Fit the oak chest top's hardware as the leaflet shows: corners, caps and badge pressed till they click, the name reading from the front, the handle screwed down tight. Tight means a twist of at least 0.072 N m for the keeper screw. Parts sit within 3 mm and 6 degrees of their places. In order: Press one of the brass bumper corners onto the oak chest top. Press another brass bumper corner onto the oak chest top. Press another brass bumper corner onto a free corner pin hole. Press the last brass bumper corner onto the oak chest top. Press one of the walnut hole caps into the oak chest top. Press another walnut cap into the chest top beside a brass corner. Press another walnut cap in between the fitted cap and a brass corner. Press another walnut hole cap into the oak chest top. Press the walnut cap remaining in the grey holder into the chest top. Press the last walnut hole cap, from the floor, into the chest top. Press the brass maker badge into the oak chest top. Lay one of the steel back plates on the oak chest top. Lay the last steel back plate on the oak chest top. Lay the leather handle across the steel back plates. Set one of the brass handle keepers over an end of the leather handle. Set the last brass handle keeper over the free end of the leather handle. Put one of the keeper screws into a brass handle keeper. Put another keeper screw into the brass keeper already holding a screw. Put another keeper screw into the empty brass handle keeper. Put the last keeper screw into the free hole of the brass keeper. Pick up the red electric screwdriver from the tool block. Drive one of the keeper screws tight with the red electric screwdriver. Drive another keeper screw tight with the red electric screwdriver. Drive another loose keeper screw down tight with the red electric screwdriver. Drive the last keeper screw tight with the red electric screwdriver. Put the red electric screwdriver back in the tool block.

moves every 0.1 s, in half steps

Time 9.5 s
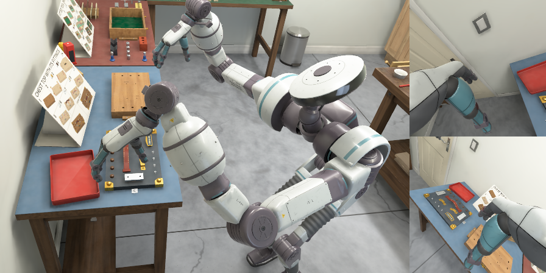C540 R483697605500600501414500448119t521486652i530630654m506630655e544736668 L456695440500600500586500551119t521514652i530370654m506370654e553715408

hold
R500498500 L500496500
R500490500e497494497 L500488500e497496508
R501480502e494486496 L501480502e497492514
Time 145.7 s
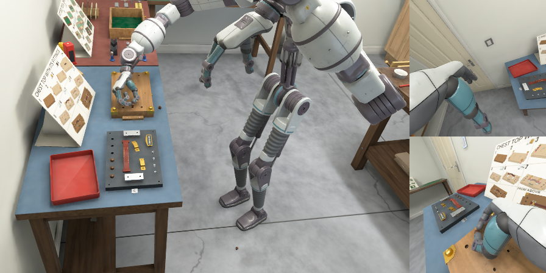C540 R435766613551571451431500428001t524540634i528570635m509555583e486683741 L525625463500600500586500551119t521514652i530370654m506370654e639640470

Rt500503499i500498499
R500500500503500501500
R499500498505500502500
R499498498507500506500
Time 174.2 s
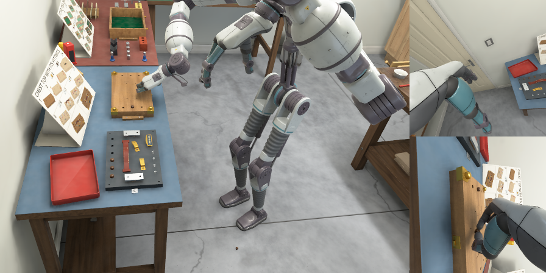C540 R443764649449570549431500428001t524541634i527570636m509555581e487677746 L525625463500600500586500551119t521514652i530370654m506370654e639640470

R502508499
R500506500501500502500
R500508500
hold
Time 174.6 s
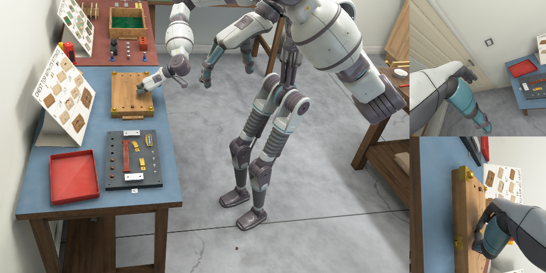C540 R443766649447569550431499428002t524541634i527570636m509556581e487678745 L525625463500600500586500551119t521514652i530370654m506370654e639640470

hold
R500500500
hold
hold
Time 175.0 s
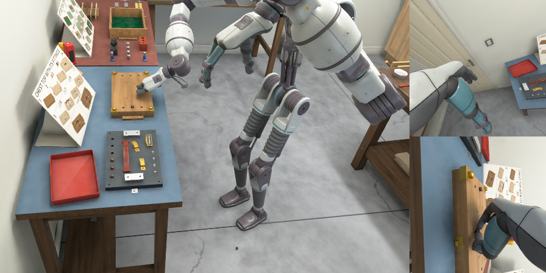C540 R443766649447569550431499428002t524541634i527570636m509556581e487679745 L525625463500600500586500551119t521514652i530370654m506370654e639640470

hold
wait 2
Rt501503499i500498499
Rt500501500i500499500
Rt500499500i500501500
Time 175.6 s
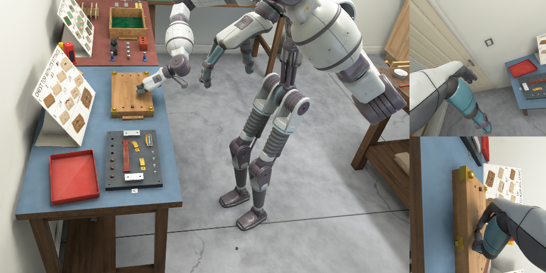C540 R443766649447569550431499428002t524541634i527570636m509556581e487679745 L525625463500600500586500551119t521514652i530370654m506370654e639640470

hold
Rt500498500i500502500
Rt500497500i499505500m500499503
Rt500495500i499508500m500499507
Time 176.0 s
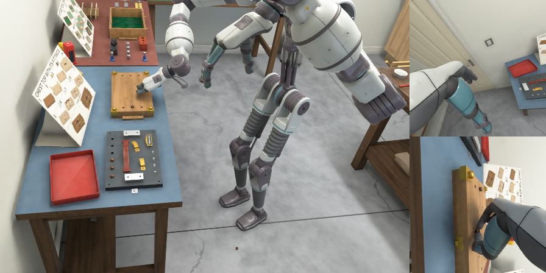C540 R443766649447569550431499428005t524539634i527573636m509555581e487679745 L525625463500600500586500551119t521514652i530370654m506370654e639640470

Rt500494500i499509500m500499509
Rt500497500m500500507
Rm500500505
Rt500501500m500500503
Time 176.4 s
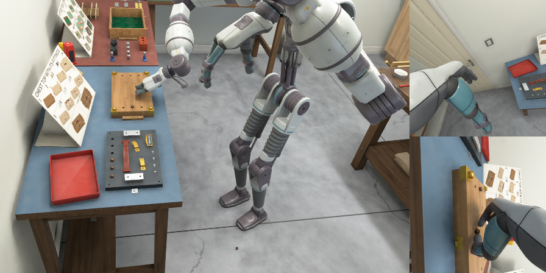C540 R443766649447569550431499428013t524534634i526581636m509554591e487679745 L525625463500600500586500551119t521514652i530370654m506370654e639640470

hold
R500496500
R500488500
R500480500
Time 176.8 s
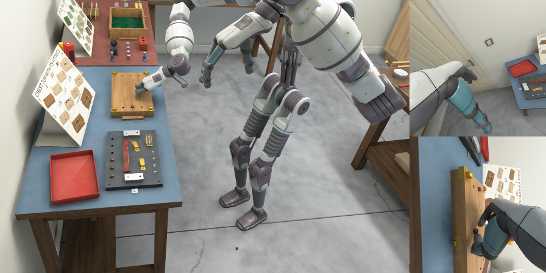C540 R443765649447569550431499428012t524535634i526582636m509554592e487678745 L525625463500600500586500551119t521514652i530370654m506370654e639640470

R500472500
R500464500
R498450501
R500448500
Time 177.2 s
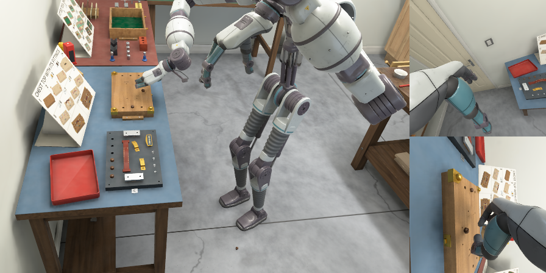C540 R443756649447569550431499428012t524535634i526582636m509554592e487675747 L525625463500600500586500551119t521514652i530370654m506370654e639640470

R500458500
R501476502
R498488501
hold
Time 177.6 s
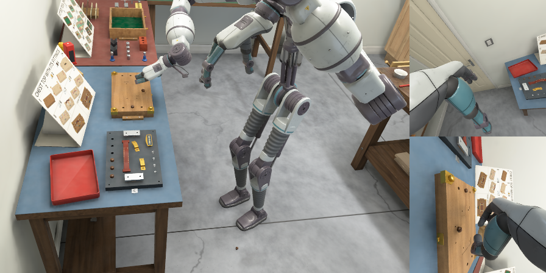C540 R443751649447569550431499428012t524535634i526582636m509554592e487673749 L525625463500600500586500551119t521514652i530370654m506370654e639640470

hold
hold
R500500500497500497500
R500500500490500491500
R499498503485500485500
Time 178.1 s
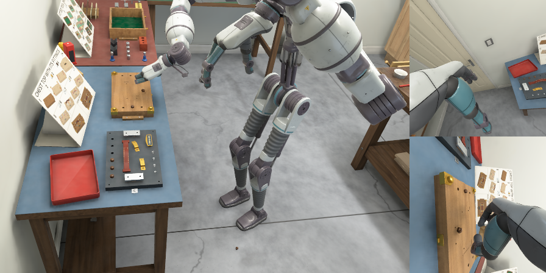C540 R443751649449572548430499428012t524535634i526582636m509554592e488672750 L525625463500600500586500551119t521514652i530370654m506370654e639640470

R497498503481502480500
R495496504476502478500e514462533
R497498503473500477500
R497498503472500475500
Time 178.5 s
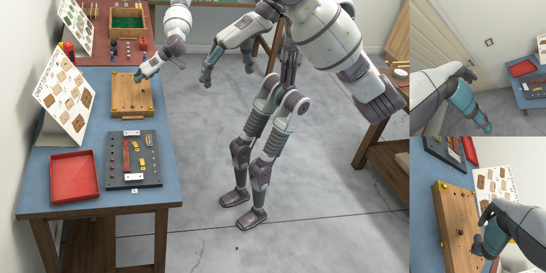C540 R443751649462585535430498429012t524535634i526582636m509554592e490665756 L525625463500600500586500551119t521514652i530370654m506370654e639640470

R497500503474502474500
R495498504471502473500
R496500506471500473500
R496500506471500473500
